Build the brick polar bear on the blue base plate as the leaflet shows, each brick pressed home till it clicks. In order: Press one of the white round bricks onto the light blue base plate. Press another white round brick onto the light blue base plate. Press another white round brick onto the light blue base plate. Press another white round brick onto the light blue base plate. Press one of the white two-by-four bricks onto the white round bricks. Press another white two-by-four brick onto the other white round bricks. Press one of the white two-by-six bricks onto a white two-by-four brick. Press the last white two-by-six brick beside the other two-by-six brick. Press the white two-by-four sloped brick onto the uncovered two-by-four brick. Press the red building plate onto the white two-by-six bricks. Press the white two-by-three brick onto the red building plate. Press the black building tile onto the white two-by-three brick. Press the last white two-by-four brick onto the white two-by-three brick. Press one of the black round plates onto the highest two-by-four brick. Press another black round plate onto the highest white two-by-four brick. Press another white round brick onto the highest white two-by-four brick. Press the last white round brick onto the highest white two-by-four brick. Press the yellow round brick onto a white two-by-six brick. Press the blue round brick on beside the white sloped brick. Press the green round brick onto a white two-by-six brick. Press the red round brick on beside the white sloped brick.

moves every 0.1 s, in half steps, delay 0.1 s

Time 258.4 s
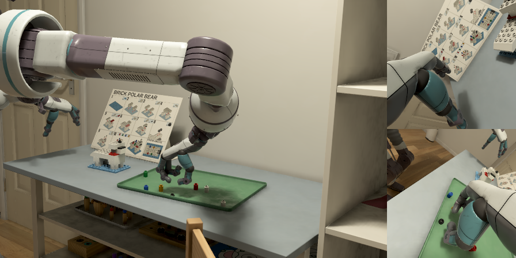C511 R483624655500600499413500549013t524535633i526581635m509554593e506516548 L359599760489588546426524437119t522514652i530370654m506370654e230564713

R495524490
R496530495
R498530499
R500526500
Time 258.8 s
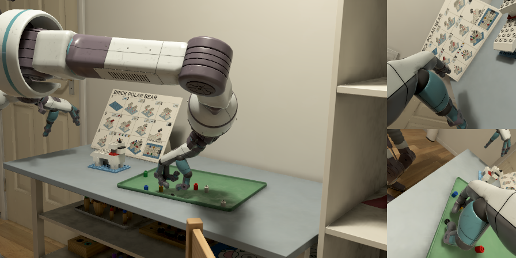C511 R482630653500600499413500549013t524535633i526581635m509554593e507517550 L359599760489588547426524437119t522514652i530370654m506370654e230564713

R500522500
R500518500
R500516500
R500512500
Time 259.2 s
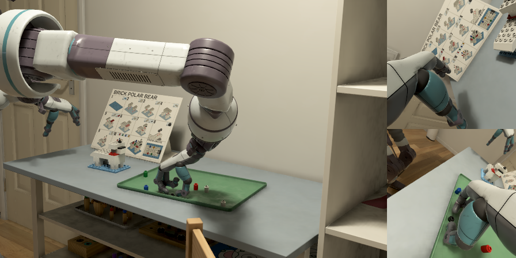C511 R482634653500600499413500549013t524535633i526581635m509554593e507518552 L359599760489588547426524437119t522514652i530370654m506370654e230564713

hold
hold
R501504498i499501501
R501502498i499501502
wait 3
Rt500501500i500499501
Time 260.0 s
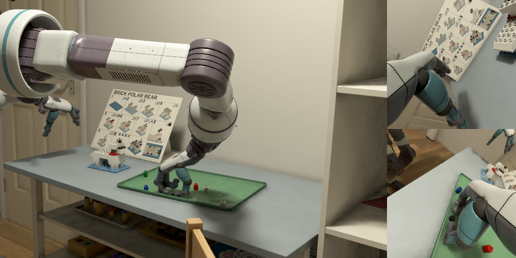C511 R482635653500600500413500549012t524535633i526581635m509554593e507518552 L359599760489588547426524437119t522514652i530370654m506370654e230564713

Rt500505500i500496501
Ri500495500
Ri501495500
R503502499i501495500
Rt500501500i501495500
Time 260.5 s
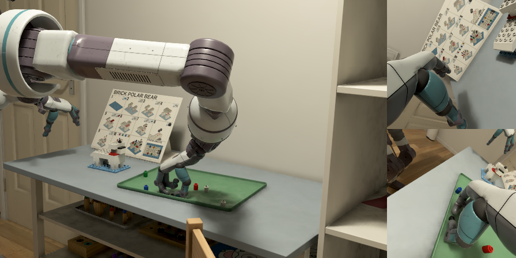C511 R482635653500600500413500549005t524540633i527576635m509554593e507518552 L359599760489588546426524437119t522514652i530370654m506370654e230564713

Rt500502500i500495500
Rt500503500i500495500
Rt500504500i499500500
Rt500501499i500499499m500500499
Rt501502498i501498498m500500497
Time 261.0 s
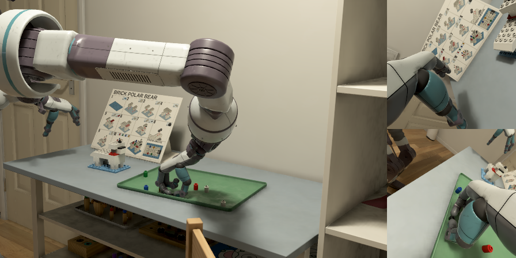C511 R482635653500600499413500549002t524542633i527573635m509554593e507518552 L359599760489588547426524437119t522514652i530370654m506370654e230564713

Rm500499496
R500502500t501503499i501496499m500500496
Rm500500496
Rm500500496
Rt500503499i500497499m500500497
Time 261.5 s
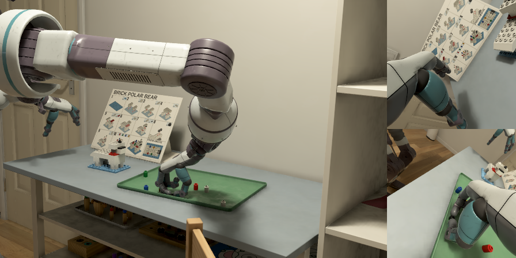C511 R482635653500600500413500549001t524542633i527572635m509554587e507518552 L359599760489588547426524437119t522514652i530370654m506370654e230564713

Rm500501498
hold
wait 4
R500492500
R500486500
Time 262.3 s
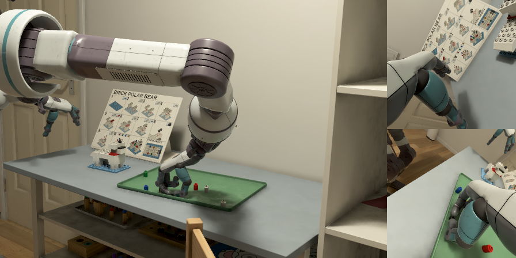C511 R482634653500600499413500549001t524542633i527572635m509555585e507518552 L359599760489588547426524437119t522514652i530370654m506370654e230564713

R500482500
R500478500t501504499i501496498m500500498
R500464500500502500500
R498448503499506502500t501505498i501495498m500500496
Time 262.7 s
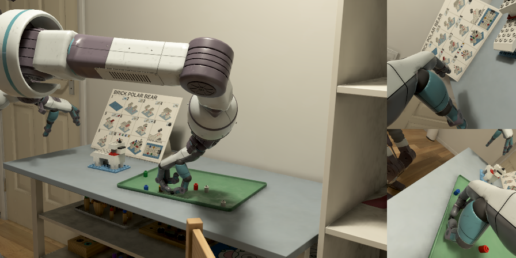C511 R482630653500600500413500549001t524542633i527572635m509555584e506516549 L359599760489588547426524437119t522514652i530370654m506370654e230564713

R491428511498510499500i501494498
R483414520498514499500m500501497
R471412536498518499500t500506498m500501498
R459418552498520499500
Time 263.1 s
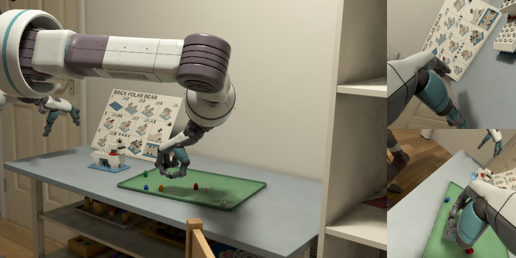C511 R480613656501600499418502557001t524542633i527571636m509555580e504513544 L359599760489588547426524437119t522514652i530370654m506370654e230564713

R448432567498520499500
R441448574498522499500
R437462581498520499500
R434472586501520498500
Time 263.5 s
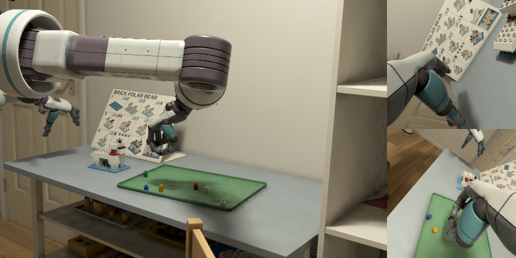C511 R468600671502600496428504569001t524542634i527571636m509556579e508515554 L359599760489588547426524437119t522514652i530370654m506370654e230564713

R431484587501518498500
R430492586500518500500e520518598
R431496587500516500500
R432498590501516498500
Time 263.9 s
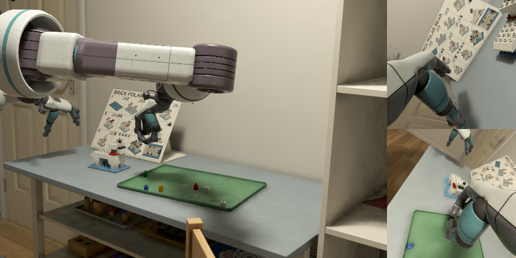C511 R453596690502600495438505579001t524542634i527571636m509556579e512520575 L359599760489588547426524437119t522514652i530370654m506370654e230564713

R430504586501518498500
R430506586499520497500
R431508587498520499500e493518620
R434510586500522500500e486516617
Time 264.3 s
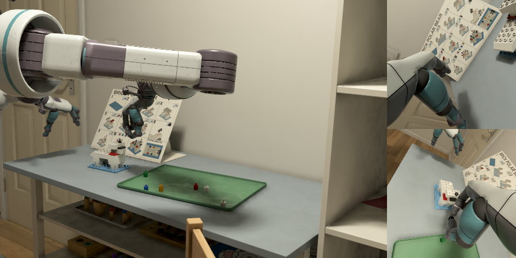C511 R438597710503600493450507586001t524542634i527571636m509556579e512524601 L359599760489588547426524437119t522514652i530370654m506370654e230564713

R438514580499524497500e482518608
R446520570499524497500e476524598
R461526549499522497500e480522572
R477528531501520498500
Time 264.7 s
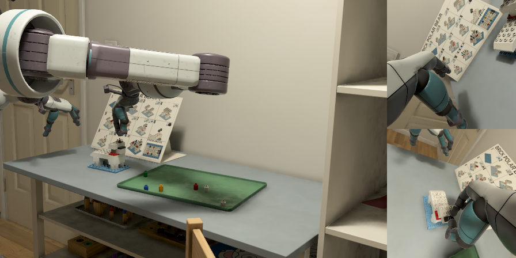C511 R425600726502600491466509594001t524542634i527571636m509556579e507529622 L359599760489588547426524437119t522514652i530370654m506370654e230564713

R492530514501512498500
R498528503
R501518498
hold
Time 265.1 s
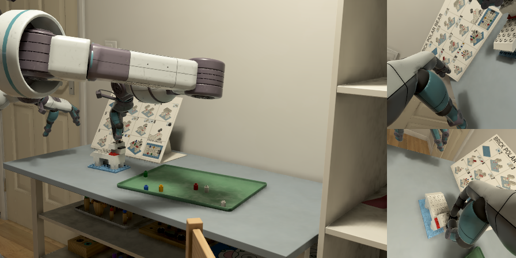C511 R423606729503600491473510596001t524542634i527571636m509556579e506532625 L359599760489588547426524437119t522514652i530370654m506370654e230564713

hold
R502502504506500501500
R504502505511500504500
R503500502
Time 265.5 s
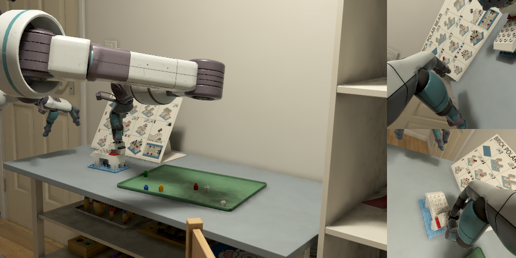C511 R423606729502600494473507596001t524542634i527571636m509556579e507533623 L359599760489588546426524437119t522514652i530370654m506370654e230564713

R502500501
R499504502
hold
R499504502
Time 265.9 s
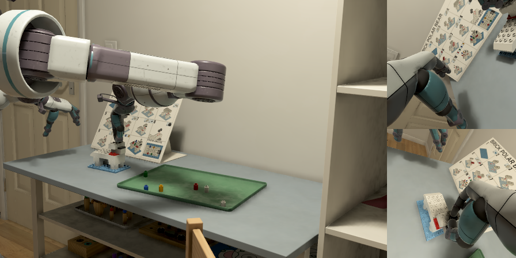C511 R423607730501600496473504596001t524542634i527571636m509556579e507533623 L359599760489588547426524437119t522514652i530370654m506370654e230564713

R500504500
hold
hold
R500504500
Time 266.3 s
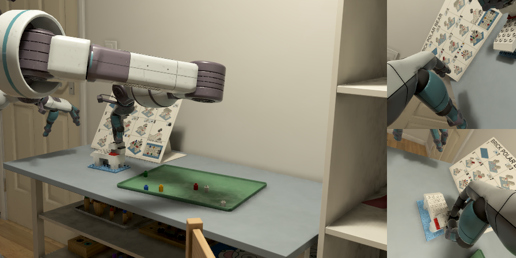C511 R423607730501600496473504596001t524542634i527571636m509556579e507533623 L359599760489588547426524437119t522514652i530370654m506370654e230564713

R500508500
R500510500
hold
R500510500500500500500
hold
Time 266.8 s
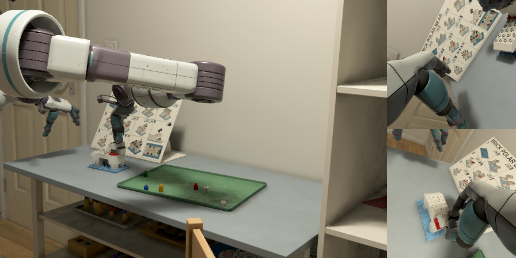C511 R423608730501600496473504596002t524541634i527571635m509556579e506534623 L359599760489588547426524437119t522514652i530370654m506370654e230564713

R501510498t502506497m500500499
hold
hold
hold
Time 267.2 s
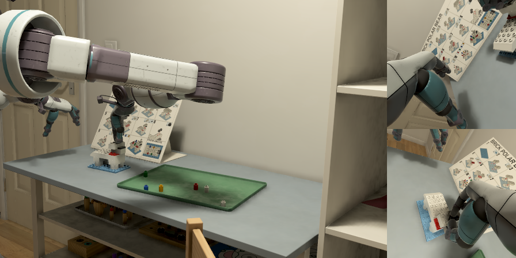C511 R423608730501600497473503596002t524541634i528570635m509556578e507534622 L359599760489588547426524437119t522514652i530370654m506370654e230564713

hold
R500500500t501503499i500498499
R501498498t499500500i500499500
Rt500499500i500501500
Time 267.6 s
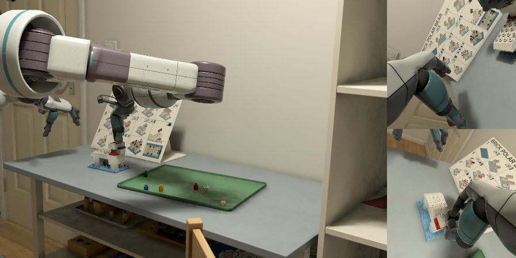C511 R423608730501600496473504596002t524541634i527570635m509556578e507534622 L359599760489588546426524437119t522514652i530370654m506370654e230564713

R500498500
R500494500t500498500i500502500
R500488500t500497500i499505500m500499505
R500484500t500495499i499508500m500499507
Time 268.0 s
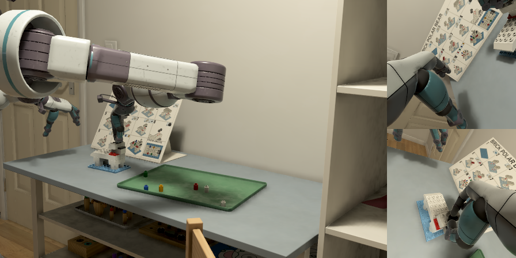C511 R423606730501600496473504596005t524539634i527573635m509556579e507533622 L359599760489588547426524437119t522514652i530370654m506370654e230564713

R500486500t500497499m500500507
R503492495t500499500m500500508
R503498490m500500507
Rm500499506
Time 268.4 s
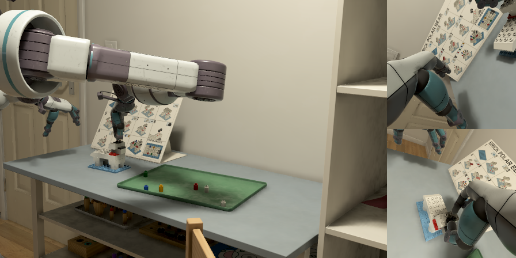C511 R424604729501600496473504596010t524537633i526579635m509555590e507532621 L359599760489588547426524437119t522514652i530370654m506370654e230564713

hold
hold
Rt500504500i500497501
Rt500505500i500496501
Ri500495501
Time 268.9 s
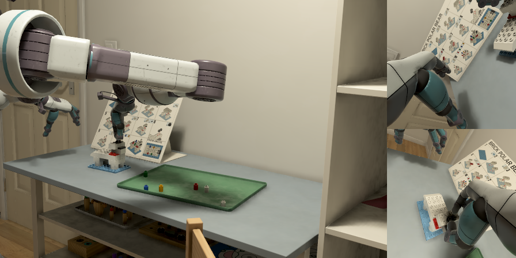C511 R424604729501600496473504596007t524538633i526578635m509554592e507532621 L359599760489588547426524437119t522514652i530370654m506370654e230564713

Rt500503500i500495500
Rt500502500i501494500
Rt500503500i501494500
Rt500503500i501494500
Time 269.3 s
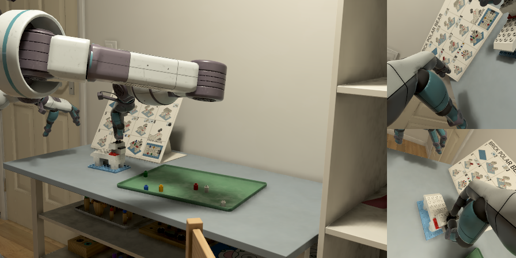C511 R424604729501600496473504596000t524542634i527572636m509554592e507532621 L359599760489588547426524437119t522514652i530370654m506370654e230564713

Rt500504500i500494500
R501502498t500504500
R501506498t500504500
R500510500t500505499i500499499
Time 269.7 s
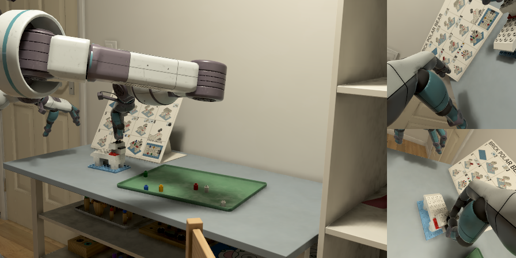C511 R424604729501600496473504596000t524547634i528565636m509554592e507532621 L359599760489588547426524437119t522514652i530370654m506370654e230564713

R500516500t500500499
R500520500t501502498i501497498m500500499
R500520500m500500497
R499516497500500500500i500498500m500500496
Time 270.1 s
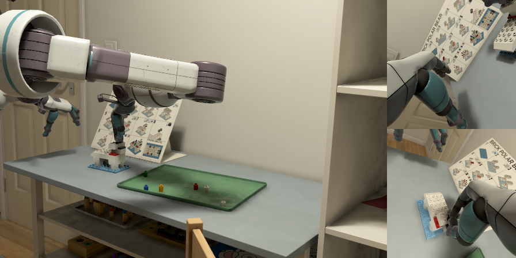C511 R424607729501600497473503596000t524548633i528564634m509554592e507534621 L359599760489588547426524437119t522514652i530370654m506370654e230564713

Ri500497500m500500496
R499512497t500503499m500500496
Rm500500497
R499510497m500500497
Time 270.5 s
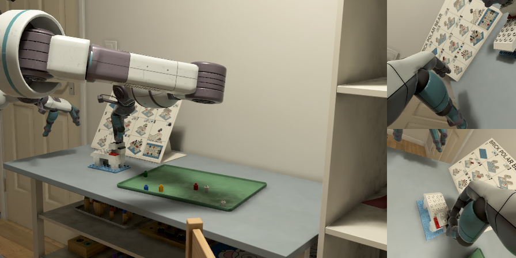C511 R424607729500600497473503596000t524548632i528563633m509554587e507534621 L359599760489588547426524437119t522514652i530370654m506370654e230564713

hold
hold
R501500498i500499500
Rt501500500i499503501m500500503
R501492498t500496500i499508501m500498505
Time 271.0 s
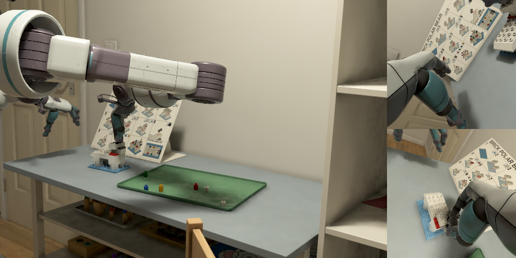C511 R424606729501600497473503596000t524548633i528564634m509554585e507534621 L359599760489588546426524437119t522514652i530370654m506370654e230564713

R499482497t500495501i498510502m500498505
R500474500m500499504
R500472500
R500476500t500499500i500501500m500501502
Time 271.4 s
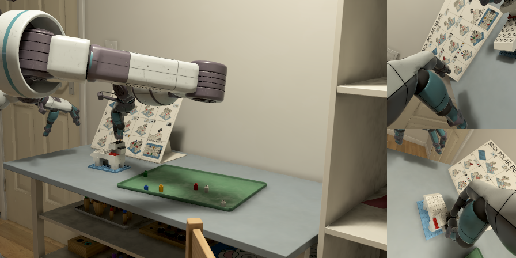C511 R424602729501600497473503596000t524543633i527573636m509552591e507532620 L359599760489588547426524437119t522514652i530370654m506370654e230564713

R500482500
R500488500m500501501
Rm500501501
hold
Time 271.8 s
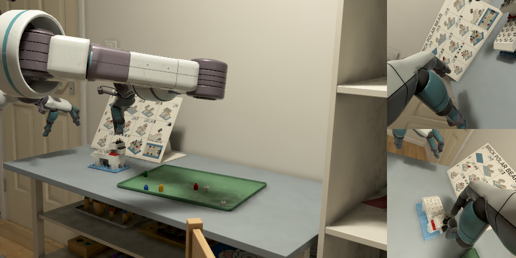C511 R424599729501600497473503596001t524543633i527574636m509553592e508531620 L359599760489588547426524437119t522514652i530370654m506370654e230564713

hold
Rt500499501i499502502
Rt500491509i497513512
Rt501476519i495533519
Rt498454518i496547514
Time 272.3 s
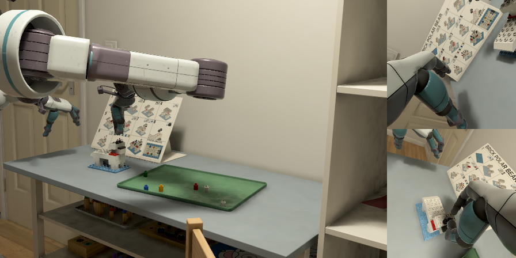C511 R424599729501600497473503596018t524533643i523588649m509554593e508531620 L359599760489588547426524437119t522514652i530370654m506370654e230564713

Rt498455509i498540504
Rt499470501
Rt499487498i500508498
Rt499494499
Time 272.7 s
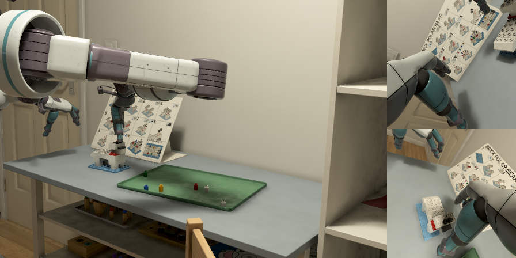C511 R424599729501600497473503596083t522488652i521628653m509554593e508531620 L359599760489588547426524437119t522514652i530370654m506370654e230564713

hold
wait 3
R508482495t500506502i500492502
R520466486500498500500t500510502i500489502
R544462470t500512501i500487501e516470447
